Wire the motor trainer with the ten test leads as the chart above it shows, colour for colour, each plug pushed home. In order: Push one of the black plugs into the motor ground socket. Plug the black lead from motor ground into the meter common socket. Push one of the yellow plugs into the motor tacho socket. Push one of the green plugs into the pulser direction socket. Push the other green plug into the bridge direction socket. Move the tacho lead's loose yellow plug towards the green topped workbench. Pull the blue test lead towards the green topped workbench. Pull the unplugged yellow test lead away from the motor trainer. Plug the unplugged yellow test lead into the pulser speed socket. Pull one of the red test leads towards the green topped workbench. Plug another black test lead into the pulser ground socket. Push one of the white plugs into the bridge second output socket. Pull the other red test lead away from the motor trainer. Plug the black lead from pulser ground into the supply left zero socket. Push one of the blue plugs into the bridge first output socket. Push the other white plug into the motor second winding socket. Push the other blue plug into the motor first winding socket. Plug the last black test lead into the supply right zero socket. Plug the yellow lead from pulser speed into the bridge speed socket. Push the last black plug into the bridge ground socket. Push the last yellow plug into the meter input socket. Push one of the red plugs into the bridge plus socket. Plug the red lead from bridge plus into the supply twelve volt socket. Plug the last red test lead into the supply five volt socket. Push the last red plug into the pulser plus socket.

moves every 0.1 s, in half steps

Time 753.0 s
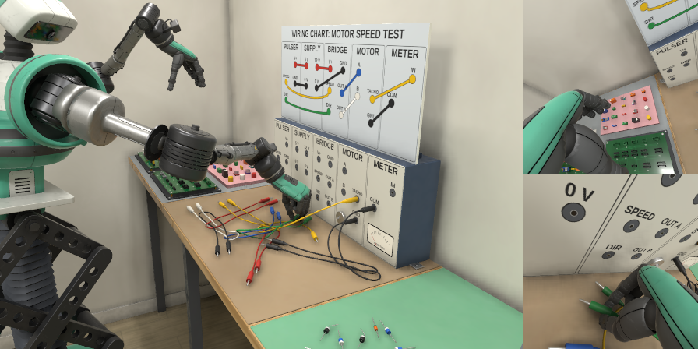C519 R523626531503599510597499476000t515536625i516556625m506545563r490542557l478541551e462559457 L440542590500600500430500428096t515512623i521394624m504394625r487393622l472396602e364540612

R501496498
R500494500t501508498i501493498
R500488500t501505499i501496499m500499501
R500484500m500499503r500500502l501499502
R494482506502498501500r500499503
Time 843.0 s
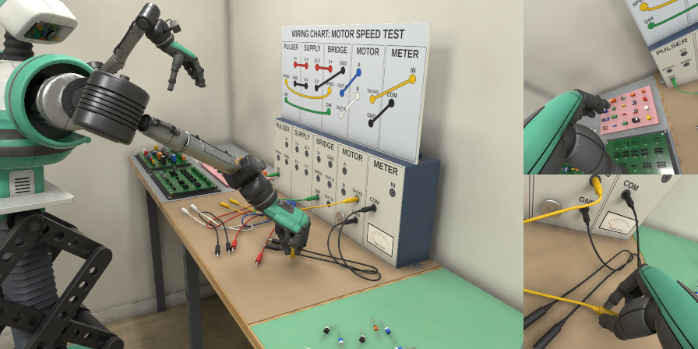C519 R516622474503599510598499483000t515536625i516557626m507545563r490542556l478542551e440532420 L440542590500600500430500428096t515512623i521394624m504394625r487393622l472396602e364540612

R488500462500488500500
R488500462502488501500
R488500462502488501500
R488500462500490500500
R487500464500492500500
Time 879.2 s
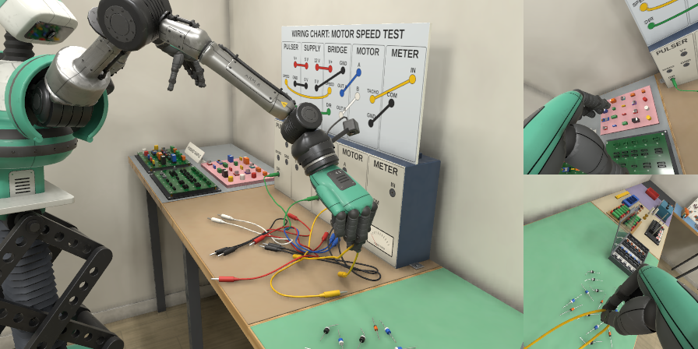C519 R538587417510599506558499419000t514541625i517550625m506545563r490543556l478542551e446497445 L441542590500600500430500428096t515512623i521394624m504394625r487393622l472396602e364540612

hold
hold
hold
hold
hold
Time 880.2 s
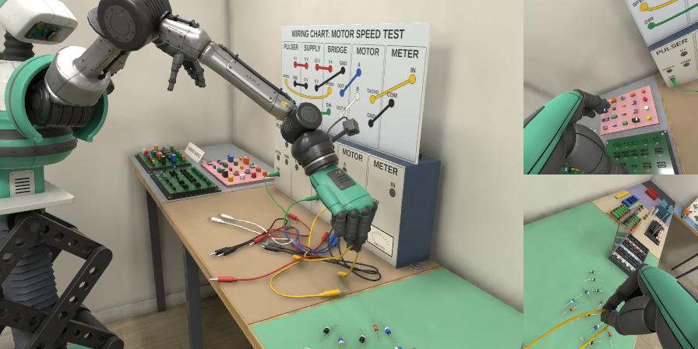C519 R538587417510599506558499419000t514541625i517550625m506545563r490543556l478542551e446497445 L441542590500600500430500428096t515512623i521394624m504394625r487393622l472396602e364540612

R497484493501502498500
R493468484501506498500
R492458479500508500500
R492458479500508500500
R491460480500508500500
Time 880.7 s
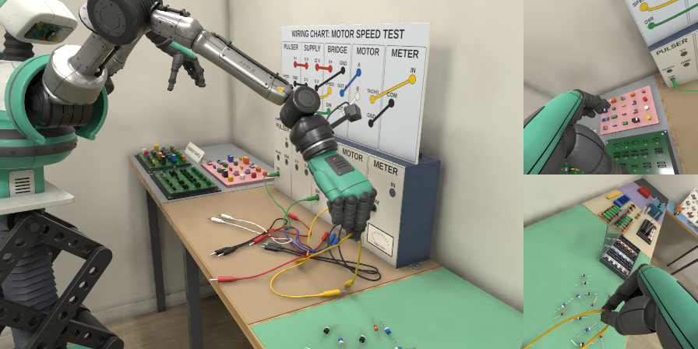C519 R537580413511599506554499416000t514541625i517550625m506545563r490543556l478542551e443494443 L440542590500600500430500428096t515512623i521394624m504394625r487393622l472396602e364540612

R490460482500508500500
R488458486500508500500
R485456491500506500500
R481456496499506502500e480476509
R479458499499506502500
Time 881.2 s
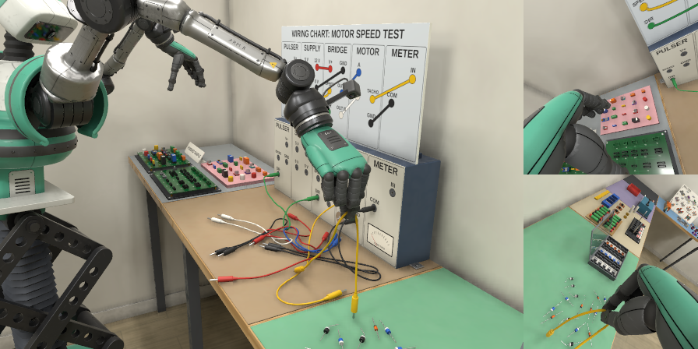C519 R533568410511599505548499412000t514541625i517550625m506545563r490543556l478542551e438490443 L440542590500600500430500428096t515512623i521394624m504394625r487393622l472396602e364540612

R480458502501506503500e478480498
R482458503502506501500e470486484
R481458500502506501500e468492479
R482464499500506500500e473496479
R488476500
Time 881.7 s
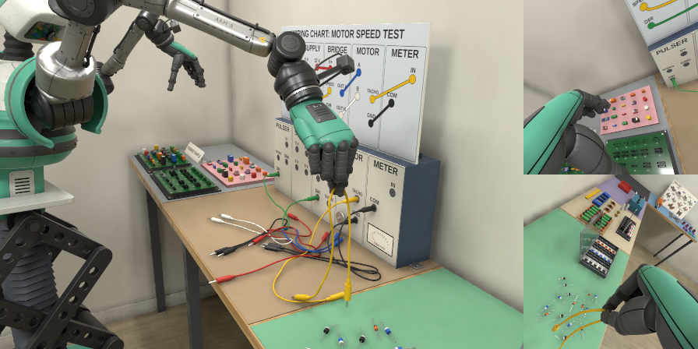C519 R528559410511599505544500410000t514541625i517550625m506545563r490543556l478542551e431486441 L440542590500600500430500428096t515512623i521394624m504394625r487393622l472396602e364540612

hold
hold
hold
hold
hold
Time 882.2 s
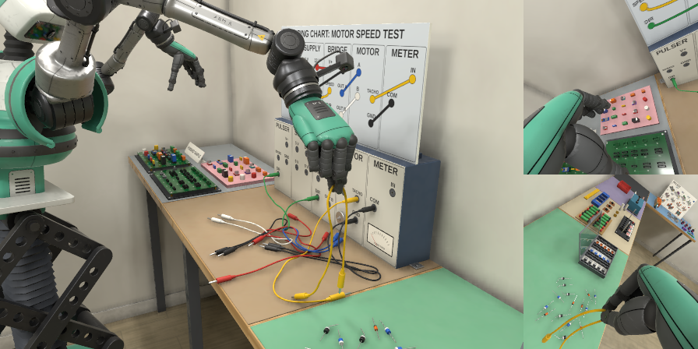C519 R528558410511599505543500410000t514541625i517550625m506545563r490543556l478542551e430486440 L441542590500600500430500428096t515512623i521394624m504394625r487393622l472396602e364540612

R500498500
hold
hold
hold
hold
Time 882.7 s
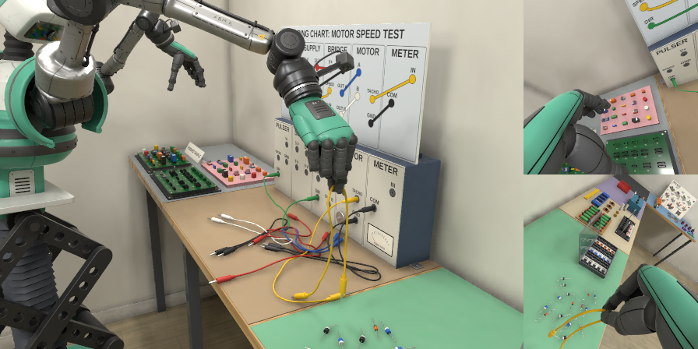C519 R528558410511599505543500410000t514541625i517550625m506545563r490543556l478542551e430486440 L441542590500600500430500428096t515512623i521394624m504394625r487393622l472396602e364540612

hold
hold
hold
hold
hold
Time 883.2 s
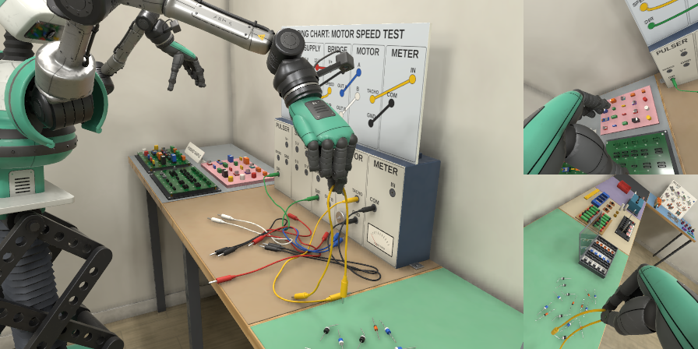C519 R528558410511599505543500410000t514541625i517550625m506545563r490543556l478542551e430486440 L441542590500600500430500428096t515512623i521394624m504394625r487393622l472396602e364540612

hold
hold
hold
hold
hold
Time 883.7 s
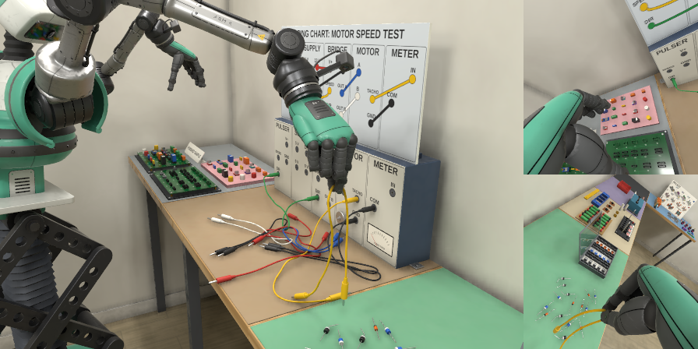C519 R528558410511599505543500410000t514541625i517550625m506545563r490543556l478542551e430486440 L441542590500600500430500428096t515512623i521394624m504394625r487393622l472396602e364540612

hold
hold
hold
hold
hold
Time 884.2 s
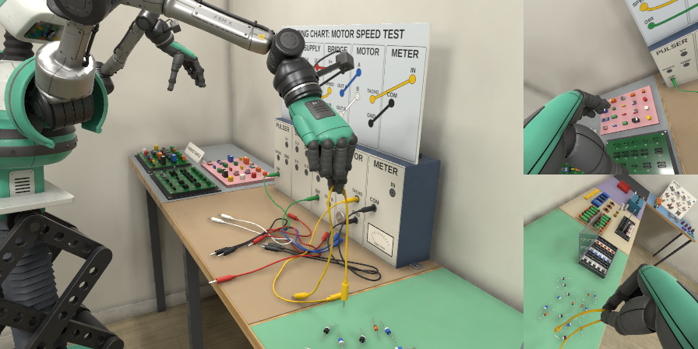C519 R528558410511599505543500410000t514541625i517550625m506545563r490543556l478542551e430486440 L441542590500600500430500428096t515512623i521394624m504394625r487393622l472396602e364540612

hold
hold
Re497508489
Re491520469
R501500503e488532451
Re488540446
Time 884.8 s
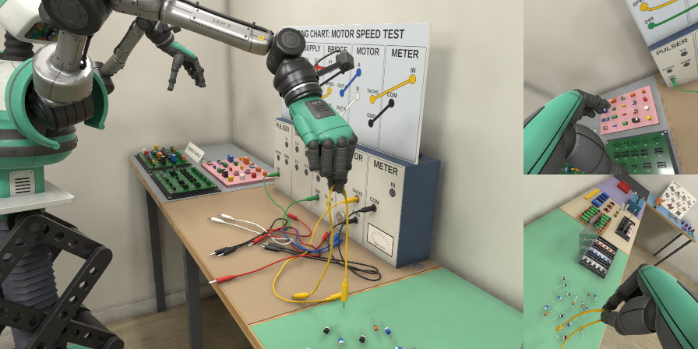C519 R528558410511599505543500410000t514541625i517550625m506545563r490543556l478542551e429489435 L441542590500600500430500428096t515512623i521394624m504394625r487393622l472396602e364540612

R502498501e489546449
R502498501500498500500e491550453
R501498503e493552454
R501498503e495554457
R501498503e499558462
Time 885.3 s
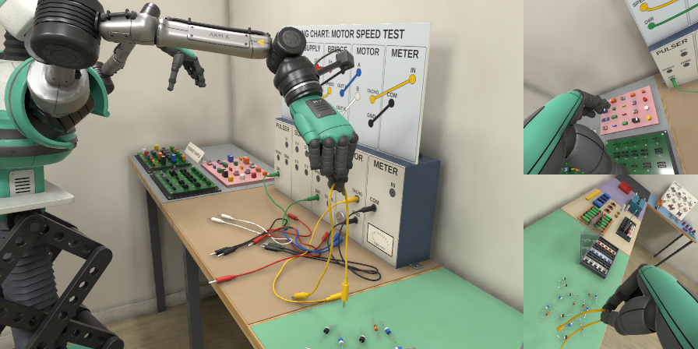C519 R528558410511599505544500410000t514541625i517550625m506545563r490543556l478542551e427502422 L441542590500600500430500428096t515512623i521394624m504394625r487393622l472396602e364540612

Re501558468
R502498501e502558473
Re503556479
R501498503498500499500e504558481
R501496503e506558485
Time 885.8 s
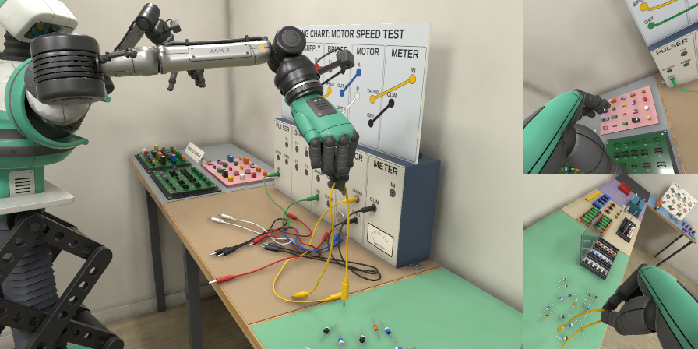C519 R528558410511599505543500410000t514541625i517550625m506545563r490543556l478542551e427517416 L441542590500600500430500428096t515512623i521394624m504394625r487393622l472396602e364540612

Re509556489
R500498500e511554493
R502496501e511548497
Re507532500
hold
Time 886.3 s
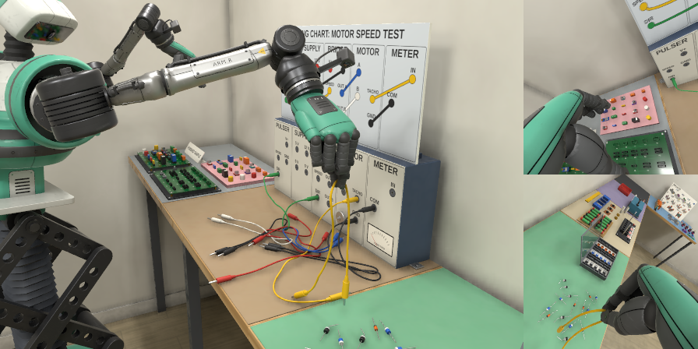C519 R528558410510599505543500410000t514541625i517550625m506545563r490543556l478542551e430529414 L441542590500600500430500428096t515512623i521394624m504394625r487393622l472396602e364541612

hold
hold
R496482511498490496500
R496462523498482492500 L499500502e495490504
R492442533497474489500 L497500505e490484508
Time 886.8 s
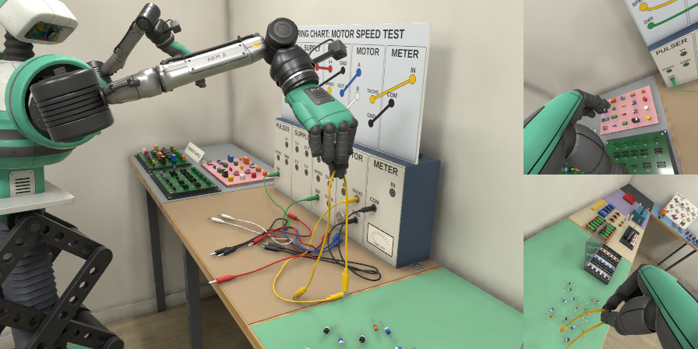C519 R527555412513599504549498413000t514541625i517550625m506545563r490543556l478542551e428529413 L441542590500600500430500428096t515512623i521394624m504394625r487393622l472396602e363540612

R490436540497470486500 L493498508e487484511
R484444554498466487500 L489500510e483488513
R480460565502466489500 L489498514e479488515
R478476573503466490500 L485500521e472484520
R475486576505468491500 L482500526e465480523
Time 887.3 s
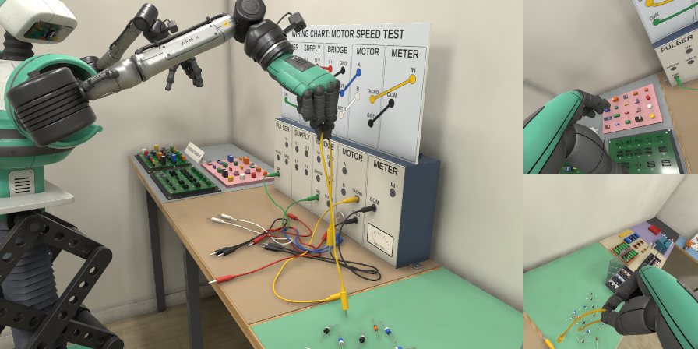C519 R523543428522597509572490432000t514541625i517550625m506545563r490543556l478542551e422529410 L438542594500600500430500428096t515512623i521394624m504394625r487393622l472396602e359536616

R473490577507468492500 L476498532e459478527
R473492577506470494500 L471498536e450480529
R474492578506470494500 L467498543e450480526
R474492578506470494500 L466498545e442482526
R474492578509468493500 L465500547e442482523
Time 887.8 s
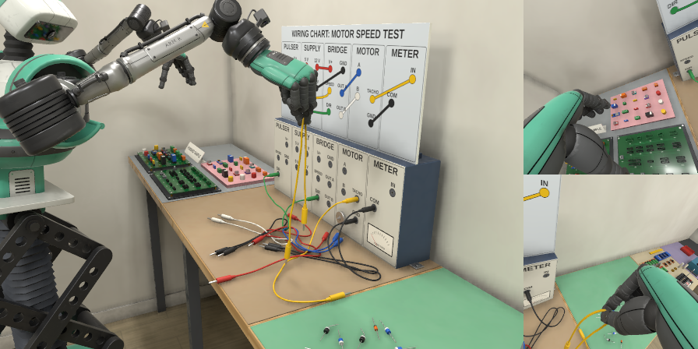C519 R518541447524595519586488450000t514541625i517550625m506545563r490543556l478542551e418532409 L431542603501600500430501428096t515512623i521394624m504394625r487393622l472396602e346531622

R474492578509468493500 L463500546e446494521
R474492578507468492500 L465498547e453500516
R474494578506470494500 L467500543
R475494576506470494500 L471498541
R474494578508472495500e511516502 L474500536
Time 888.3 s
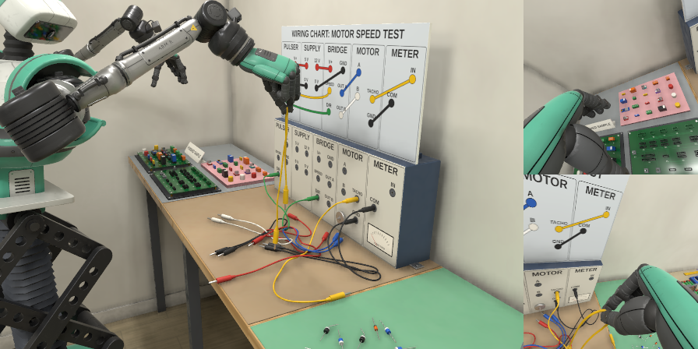C519 R511539467522593530596485475000t514541625i517550625m506545563r490543556l478542551e418534408 L422542614500600500430500428096t515512623i521394624m504394625r487393622l472396602e334531627

R473494577508474495500 L477500531
R473496577508476495500 L481500524
R471500576508480498500 L486500520
R469502575509484501500 L489498514
R468502577509486501500 L492498509
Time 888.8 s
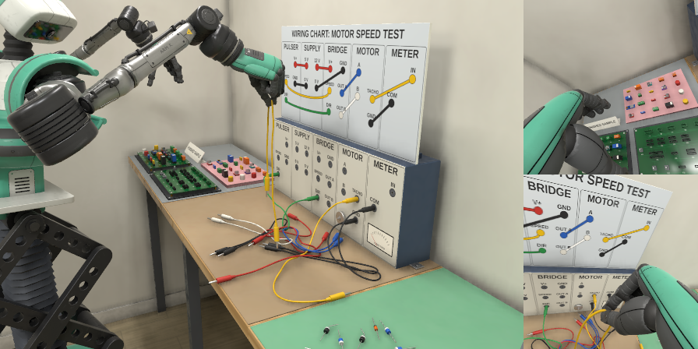C519 R504539487518590540598483492000t514541625i517550625m506545563r490543556l478542551e422536410 L418542620500600500430500428096t515512623i521394624m504394625r487393622l472396602e328532628

R469504575509486501500 L497500505
R468504574509486501500
R468502574509488501500e531506514
R467502576509488501500
R468504577509488501500
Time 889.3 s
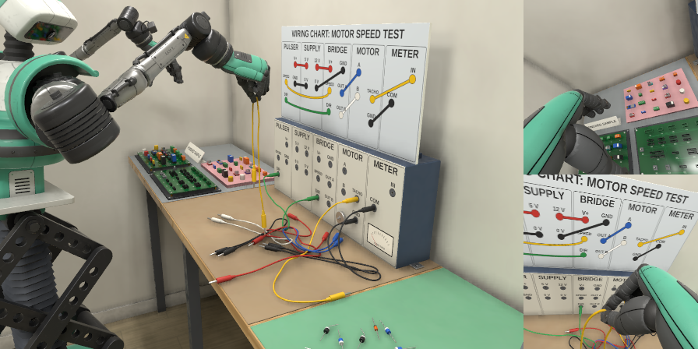C519 R495540509512586549599484503000t514541625i517550625m506545563r490543556l478542551e429536413 L418542621500600500430500428096t515512623i521394624m504394625r487393622l472396602e328533628

R468504577508488502500
R468504577506488501500
R471504576502488504500
R473506577500490504500
R474508578494492506500
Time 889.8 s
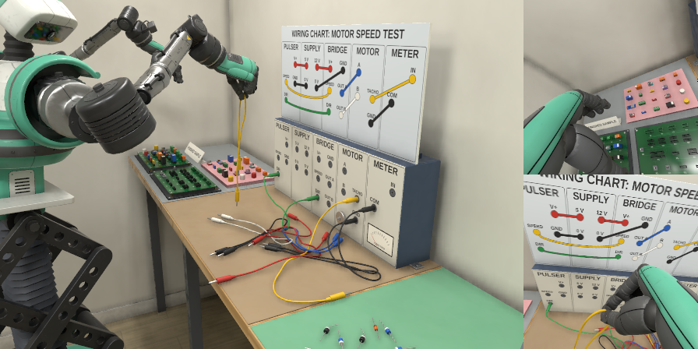C519 R487541529505585552598486513000t514541625i517550625m506545563r490543556l478542551e442535421 L418542620500600500430500428096t515512623i521394624m504394625r487393622l472396602e328532628

R475510581492492505500
R475510581490492506500
R475510581490492506500
R473508580490492506500
R473510580490494506500e551496591
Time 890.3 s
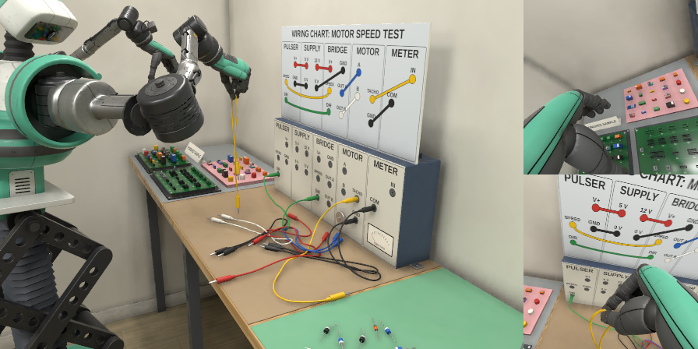C519 R481544549497590544598493521000t514541625i517550625m506545563r490543556l478542551e459535442 L418542621500600500430500428096t515512623i521394624m504394625r487393622l472396602e328532628

R475510576491494507500
R478508573491494507500
R480508560492494505500
R485504549493494503500
R491502527 L498498499
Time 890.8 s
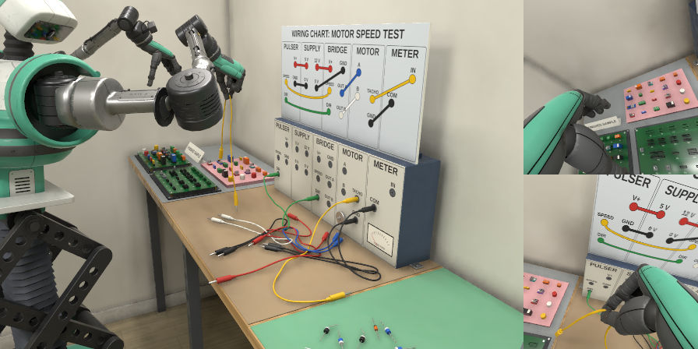C519 R476546565491592537597500526000t514541625i517550625m506545563r490543556l478542551e467534461 L418542621500600500430500428096t515512623i521394624m504394625r487393622l472396602e328532628

hold
L498498499
hold
hold
hold
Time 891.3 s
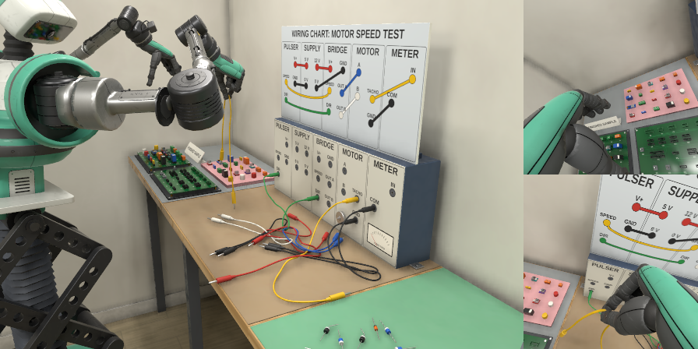C519 R475546565491592537597499526000t514541625i517550625m506545563r490543556l478542551e467534463 L417542621500600500430500428096t515512623i521394624m504394625r487393622l472396602e328532628

hold
hold
hold
hold
hold
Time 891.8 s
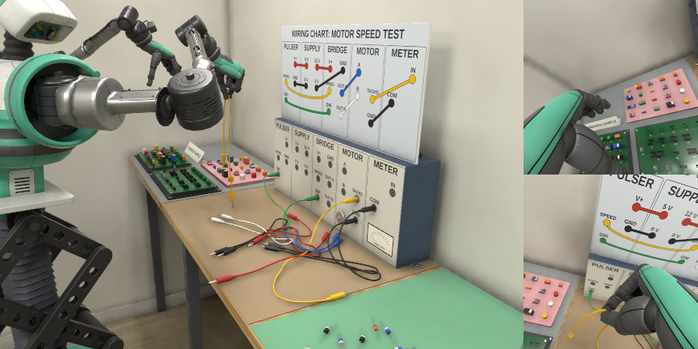C519 R475546565491592537597499526000t514541625i517550625m506545563r490543556l478542551e467534463 L417542621500600500430500428096t515512623i521394624m504394625r487393622l472396602e328532628

hold
hold
hold
R500498500499500502500
hold
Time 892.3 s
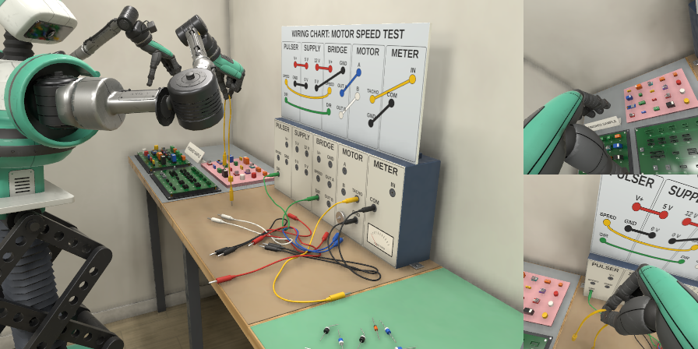C519 R476546565490592537597500526000t514541625i517550625m506545563r490543556l478542551e467534463 L417542621500600500430500428096t515512623i521394624m504394625r487393622l472396602e328532628

hold
hold
hold
hold
hold
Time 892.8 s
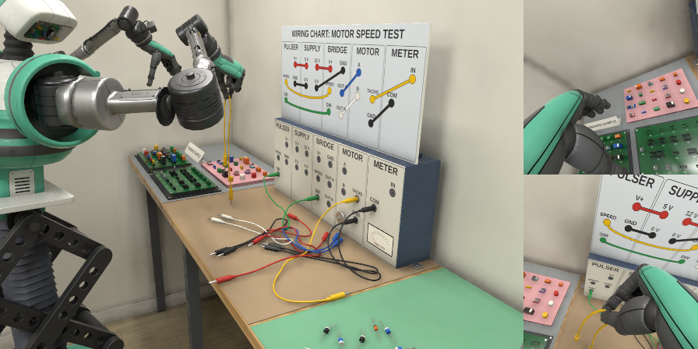C519 R476546565490592537597500526000t514541625i517550625m506545563r490543556l478542551e467534463 L417542621500600500430500428096t515512623i521394624m504394625r487393622l472396602e328532628

hold
hold
hold
hold
hold
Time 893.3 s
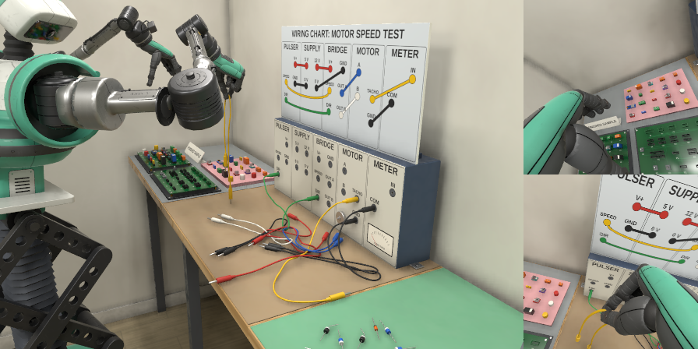C519 R476546565490592537597500526000t514541625i517550625m506545563r490543556l478542551e467534463 L417542621500600500430500428096t515512623i521394624m504394625r487393622l472396602e328532628

hold
hold
hold
hold
hold
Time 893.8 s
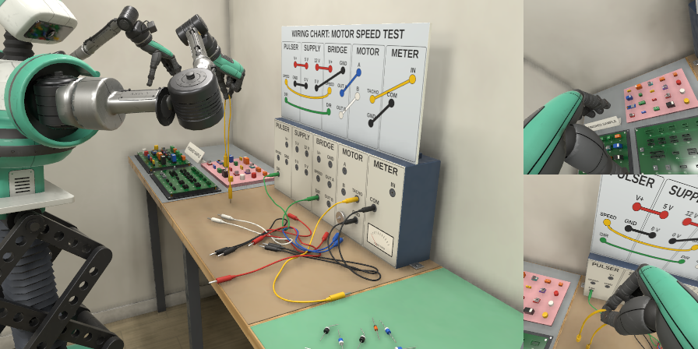C519 R476546565490592537597500526000t514541625i517550625m506545563r490543556l478542551e467534463 L417542621500600500430500428096t515512623i521394624m504394625r487393622l472396602e328532628

hold
hold
hold
hold
hold
R509516496498500499500
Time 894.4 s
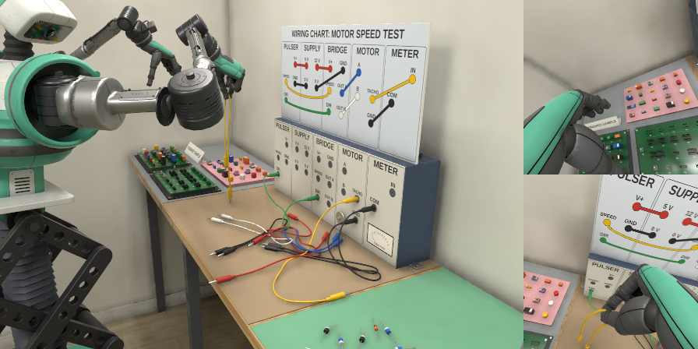C519 R476546565490592537597500526000t514541625i517550625m506545563r490543556l478542551e467534463 L417542621500600500430500428096t515512623i521394624m504394625r487393622l472396602e328532628

R519534492496502500500
R521546489494502499500
R513548487494500499500
R490544485494500499500
R469540482494500499500
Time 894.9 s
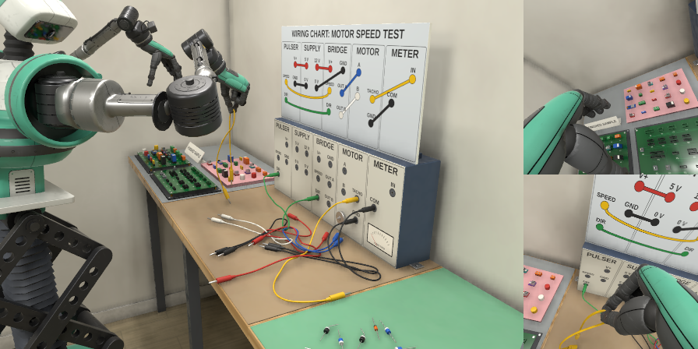C519 R479556563491594533597501525000t514541625i517550625m506545563r490543556l478542551e466537460 L418542621500600500430500428096t515512623i521394624m504394625r487393622l472396602e328532628

R457536479492500498500
R456534481492500498500
R456534481494500499500e497498493
R456536481494500499500
R457536482494500499500
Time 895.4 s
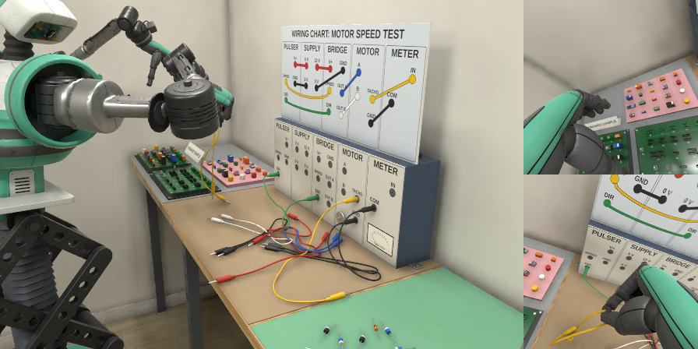C519 R468565558493596527597500525000t514541625i517550625m506545563r490543556l478542551e465538457 L417542621500600500430500428096t515512623i521394624m504394625r487393622l472396602e328532628

R459538483494500499500
R461542484494500499500
R463544485496500500500
R463544485496500500500
R464544483496500500500
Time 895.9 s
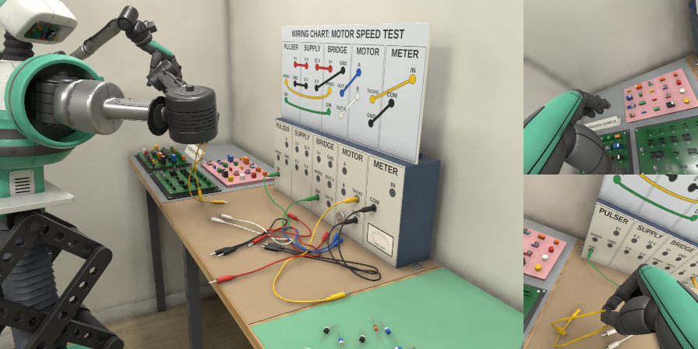C519 R457577553494597523597500525000t514541625i517550625m506545563r490543556l478542551e465541457 L417542621500600500430500428096t515512623i521394624m504394625r487393622l472396602e328532628

R464544483496500500500
R466542487496500500500
R478528494
R492512498
R498502499
